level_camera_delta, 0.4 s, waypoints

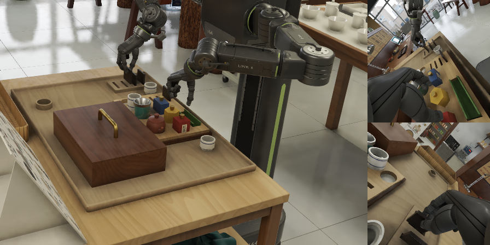R -130 732 1785, 0 100 0, -87 0 -49, 3, tips 12 31 105, 20 46 106, 5 47 105, -8 34 50, -18 34 45. L 52 700 1509, 0 100 0, 70 1 -71, 51, tips 13 -7 104, 20 -71 105, 6 -71 105, -9 -34 55, -18 -33 49. Base. Camera 1614, 4 46 89, 100 -9 0

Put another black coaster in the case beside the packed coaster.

R572486429500500500497t501509497i499495498m500496498r500501499l500500500 L551501435500458499499t500501500i500500500m500500500r500500499l500500501 B500500500
